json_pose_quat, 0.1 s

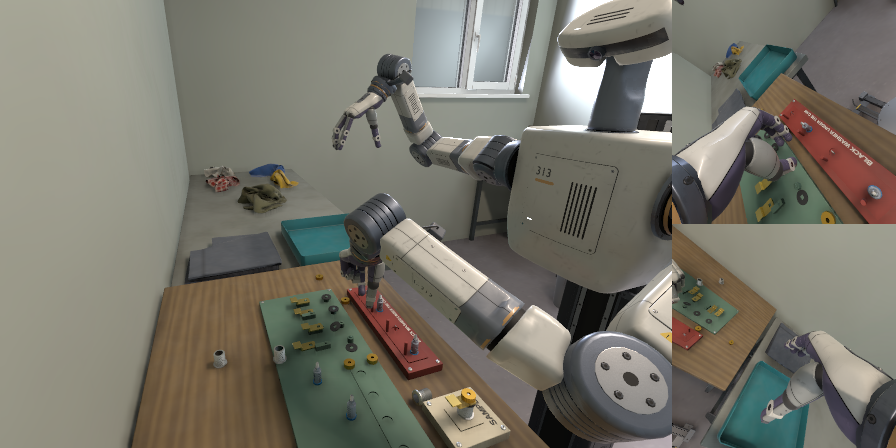R 349 -454 332, 0 0 -100, 100 0 0, 96, tips 15 -12 123, 21 106 124, 4 106 125, -13 107 122, -28 104 102. L 477 -96 89, 0 -3 -100, 27 96 -3, 25, tips 15 -27 125, 24 -66 125, 6 -67 125, -10 -41 65, -22 -39 59. Base. Camera 740 439 457, -32 -88 -35, -94 34 0
{"right": {"position": [0.349, -0.454, 0.332], "rotation": [0.000, -0.707, -0.707, -0.001], "gripper": 0.096, "thumb": [0.015, -0.012, 0.123], "index": [0.021, 0.106, 0.124], "middle": [0.004, 0.106, 0.125], "ring": [-0.013, 0.107, 0.122], "little": [-0.028, 0.104, 0.102]}, "left": {"position": [0.477, -0.096, 0.089], "rotation": [0.000, -0.136, -0.991, 0.016], "gripper": 0.025, "thumb": [0.015, -0.027, 0.125], "index": [0.024, -0.066, 0.125], "middle": [0.006, -0.067, 0.125], "ring": [-0.010, -0.041, 0.065], "little": [-0.022, -0.039, 0.059]}, "base": [0.000, 0.000, 0.000]}

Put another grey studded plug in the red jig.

{"left": {"position": [0.524, -0.060, 0.089], "rotation": [0.000, -0.089, -0.996, 0.011], "gripper": 0.026, "thumb": [0.015, -0.026, 0.125], "ring": [-0.010, -0.041, 0.066]}}
